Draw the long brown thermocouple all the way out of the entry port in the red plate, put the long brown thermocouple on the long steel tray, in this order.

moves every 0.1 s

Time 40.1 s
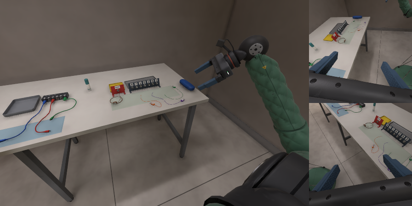C537 R551565381427565518509482598110e656622317 L385556317566549557548531418110e334624205

R500498498500500500460 L500499498
R497500500500501500460
R492502502500502500460
R483504506500505501460 L499499499
R473507511500508502460
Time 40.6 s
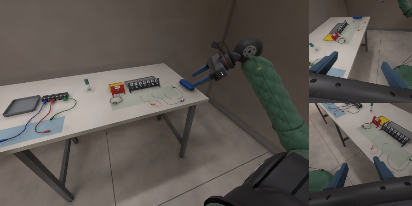C537 R545567383427565522514483597054e656621318 L385556317566549557547531418110e334624205

R465511515500510503476
R460513517500511503500
R456514519500513503500
R456514519500513503500
R458514518500512503500
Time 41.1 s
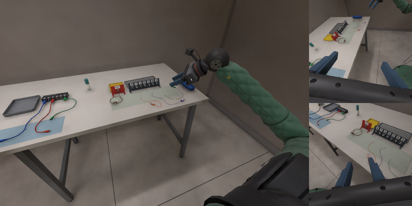C537 R522575394431562537536485592040e656611327 L385556317566549556547531418110e334624205

R463512516500511503500e494478526
R466510514501511503500e491483526
R467510514501510503500
R468511515500510503500
R465512516500511503500
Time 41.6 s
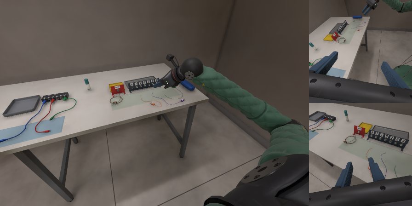C537 R504583403437559550555488583040e648607341 L385556317566549557547531418110e334624205

R460513518500512503500e449531531
R457514519500512503500e443532530
R456514519500513503500e438536526
R456514518500513503500
R457514518500513503500
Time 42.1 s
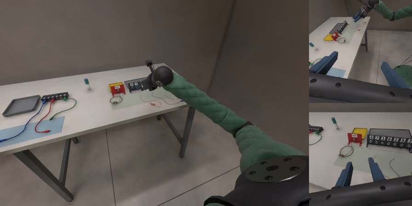C537 R480592413447556564573492568040e618624355 L385556316566549557548531418110e334624205

R457515518500513504500
R458515518500513504500
R461514517500512503500
R466512515500511502500
R472509512500509502500e467499512
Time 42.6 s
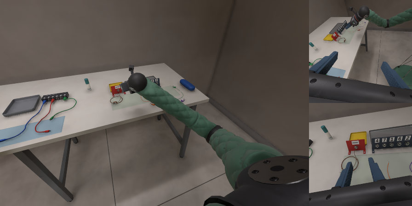C537 R459600423459554574586496550040e587637360 L386556316566549557548531418110e335624204

R473509511500508502500e489468527
R474509513500509502500e500445538
R477509512499508502500e497443536
R482507509499506502500e493458526
R489504506499504501500e493473516
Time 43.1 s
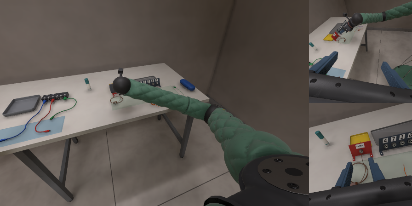C537 R446605429468553579593499537040e584614376 L386556316566549557548531418110e335624204

R496501502e495488507
R500499501
hold
hold
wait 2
R501497499
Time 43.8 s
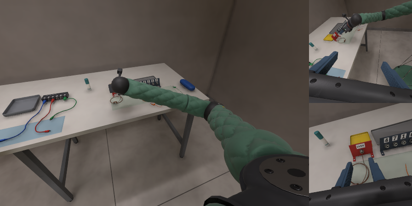C537 R445605429469553579593500537040e583610377 L386556316566549557548531418110e335624204

R502497498
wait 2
R501498500
hold
R501500501501500501490
R500503503
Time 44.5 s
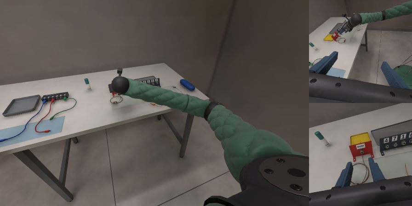C537 R445605429469553579593500537036e584611377 L386556316566549557548531418110e335624204

R499507508500500500500e497498502
R497512513e497492504
R496516517e497490505
R495519519e496491505
R495520521e495490506
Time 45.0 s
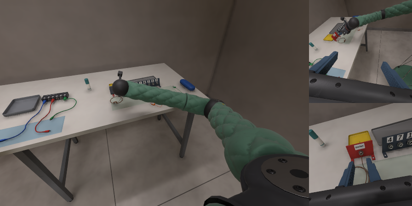C537 R443613437469553579593500537030e583607379 L386556316566549557548531418110e335624204

R495516520500500501500e494490506
R496513516e493494504
R496509512e492497503
R497506509e492499502
R498503506e493500501
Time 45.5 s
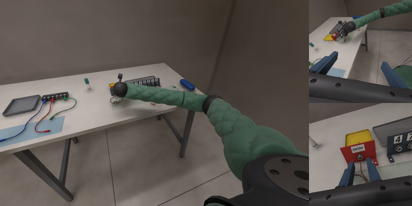C537 R440620445468553579593500537030e581603381 L386556316566549557548531418110e335624204

R500500503
hold
hold
R501499499500500500470
hold
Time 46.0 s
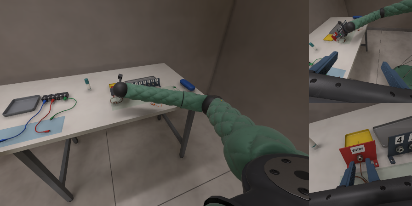C537 R440621446468553579593500537015e581603381 L386556316566549557548531418110e335624204

hold
hold
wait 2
R502497497
R503496494
R505495490
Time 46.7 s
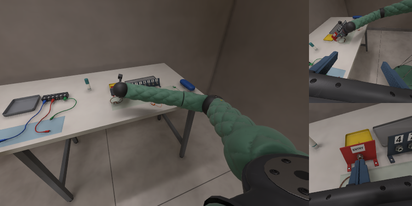C537 R440620445468553579593500537001e582603381 L386556316566549557548531418110e335624204

R507493486
R509491481
R509490478
R509490477
R510490477
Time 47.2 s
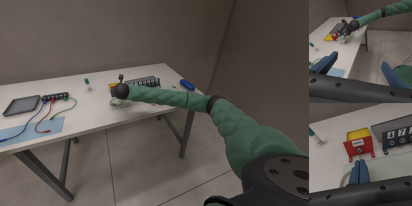C537 R444616435468553579593500537001e586602380 L386556316566549557548531418110e335624204

R510491477e506497500
R510491477
R510490477
R510490478
R508491480
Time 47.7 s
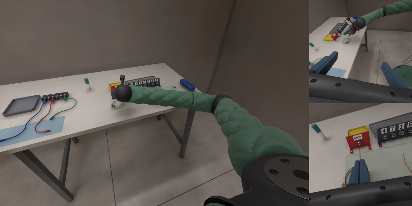C537 R449611422468553579593500537001e591601379 L386556316566549557548531418110e335624204

R507493483
R505495489
R503496493
R502498496
hold
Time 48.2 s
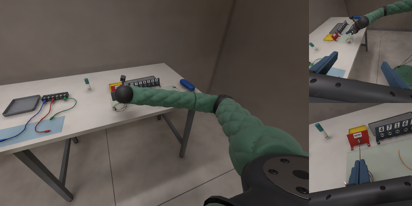C537 R451609417468553579593500537001e593601379 L386556316566549557548531418110e335624205

hold
hold
hold
hold
R501495500500501500500
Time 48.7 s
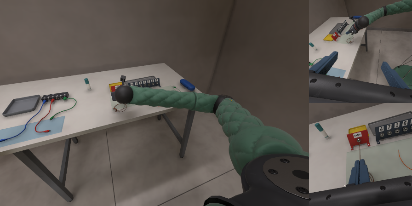C537 R451610417468553579593500537001e593601379 L386556316566549557548531418110e335624205

R501490501500502500500
R502484501500504500500
R503477502500506500500e486491507
R503469503499509500500
R504462504499511500500
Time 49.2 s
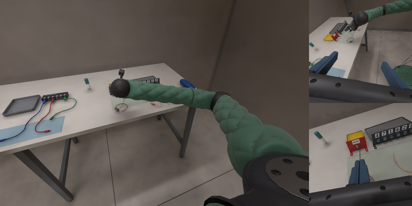C537 R452600418476553581596500528001e588597382 L386556316566549557548531418110e334624204

R504455504499512500500
R504449505500514499500
R505447505499515499500
R505447505499515500500
R505457505500513500500e473477509
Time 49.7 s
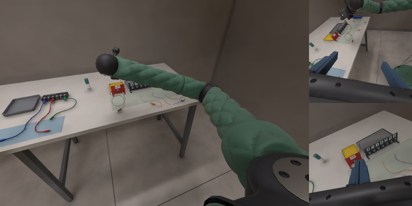C537 R454574421498555584600500503001e573587388 L386556316566549557548531418110e335624204

R504466504500510500500e481473508
R504472504500508500500e491465508
R503472504500508500500e497450509
R504472505500508500500e499439507
R504472507500508500500e499437504
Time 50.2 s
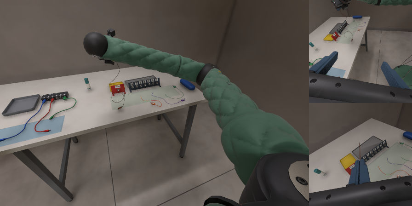C537 R455557424512555583599500485001e569562392 L386556316566549557548531418110e335624204

R505472507499508500500e497439500
R505472508499509500500e495443498 Le502502503
R505468512500511501500e491441495
R506462515500512501500e489436492
R508464519500513500500e485444490
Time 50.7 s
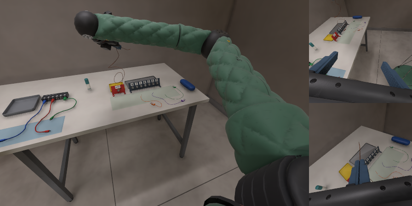C537 R457541430528555579594500466001e567527390 L386556316566549557548531418110e335624204

R508461525500515500500e480446488
R509465531500516500500e476455488
R510470535501516500500e474464489
R510478539501515500500e469468489
R509482542501515500500e465468487
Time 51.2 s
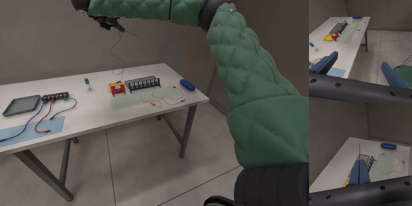C537 R461525448551554567580500440001e557502383 L386556316566549557548531418110e335624204

R510489544500515500500e459472486
R510495546500513500500e454480488
R510499548501512500500e453497494
R509502547501511500500e453516502
R509505543501509500500e453525506
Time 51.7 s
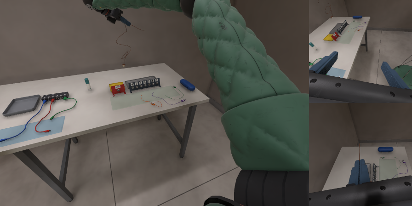C537 R466522474567553551561500421001e538493377 L386556316566549557548531418110e335624205

R508507537501507499500
R506506530501505499500
R504505523500503500500
R503505516500502500500
R503504510
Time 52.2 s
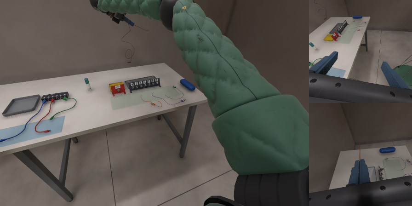C537 R469524490572553544552500415001e523502378 L386556315566549557548531418110e335624204

R503503505
hold
hold
hold
hold
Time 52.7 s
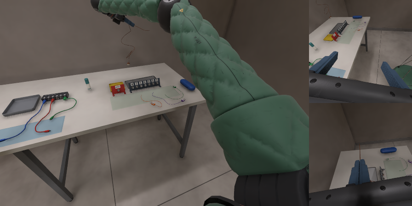C537 R469525491572553545553500415001e522503378 L386556315566549557548531418110e335624204

hold
R502504499
R502510499
R502518499
R502526499
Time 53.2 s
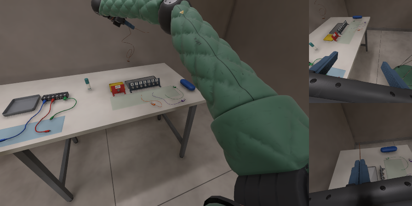C537 R469530491572553545553500415001e523505379 L386556316566549557548531418110e335624204

R503533499
R503539499
R502539499
R502539498
R502539499
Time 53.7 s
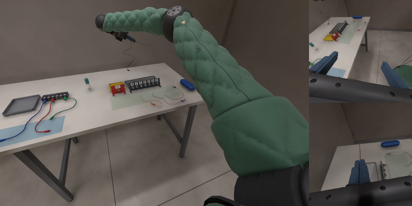C537 R469551491572552545553500415001e527513383 L386556315566549557548531418110e335624204

R502539499500500501500
R503540499
R504540498499500502500
R505541498498500502500
R507540498498500502500
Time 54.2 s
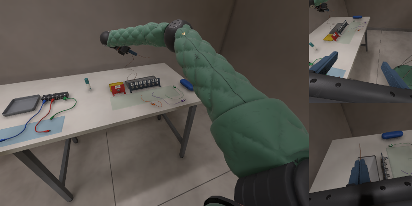C537 R470573491571554544553500415001e529523386 L386556315566549557548531418110e335624204

R508543498498500503500
R508541498499500503500
R508542498498500503500e495526503
R508541498498500503500e493526503
R508541498498500503500e494528503
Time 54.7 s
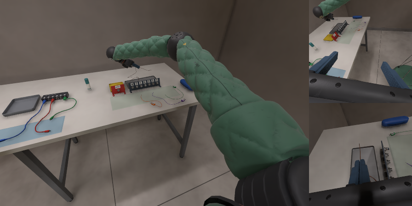C537 R474597490569559542553500415001e533533389 L386556315566549557548531418110e335624204

R507539498498500503500
R506537498499500503500
R505532498
R504523499499500501500
R502516499
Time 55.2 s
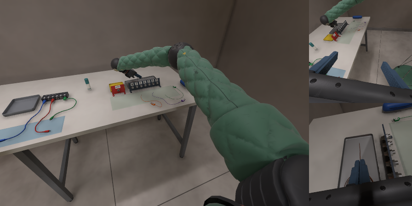C537 R476616490567563541553500415001e534543390 L386556315566549557548531418110e335624204

R502511499500500501500
R502505499
hold
R501499499
hold
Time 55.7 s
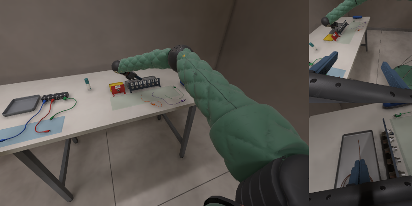C537 R476620489566563541553500415001e534544391 L386556315566549557548531418110e335624204

hold
R502499500500500500531
hold
hold
hold
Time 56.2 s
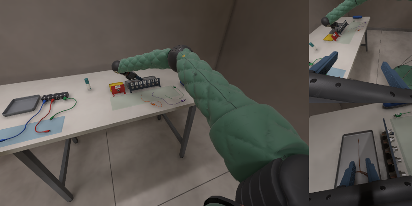C537 R476620490566563541553500415032e534545391 L386556315566549557548531418110e335624204

R501498499
R500496498
R500493498
R498487497
R496481496
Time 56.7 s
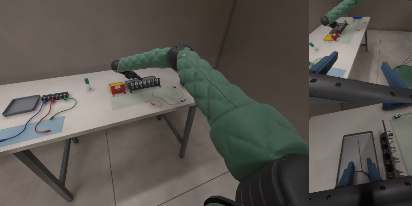C537 R475617489566563541553500415031e534543390 L386556315566549557548531418110e335624204

R492473493501500499500
R488467491502500497500
R484462489502500496500
R482459488502500496500
R483462488503500496500
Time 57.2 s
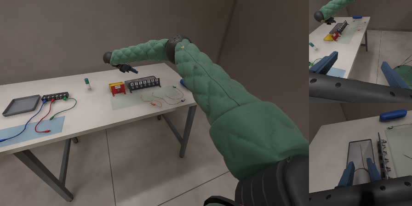C537 R467599484569558543553500415031e530534389 L386556315566549557548531418110e335624204

R486467490503501496500
R489475492502501496500
R494483495
R498492497
hold
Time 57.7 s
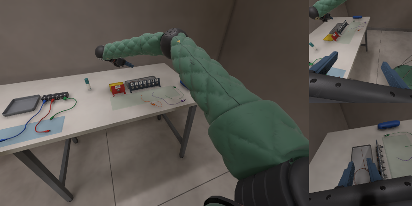C537 R462588481572553544552500415031e526529387 L386556316566549557548531418110e335624204

R502498499
hold
hold
R501499499
hold
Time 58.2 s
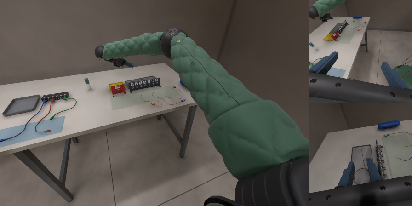C537 R461588481572553544552500415031e525529387 L386556315566549557548531418110e335624204

hold
hold
hold
hold
hold
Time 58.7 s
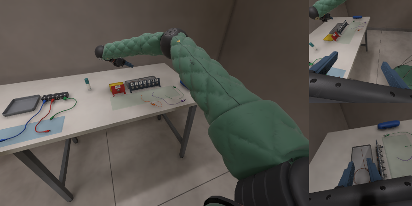C537 R461588481572553544552500415031e525529387 L386556315566549557548531418110e335624204

hold
hold
hold
hold
hold
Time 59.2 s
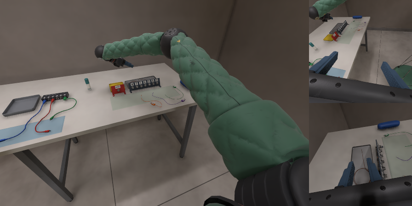C537 R461588481572553544552500415031e525529387 L386556315566549557548531418110e335624204

done
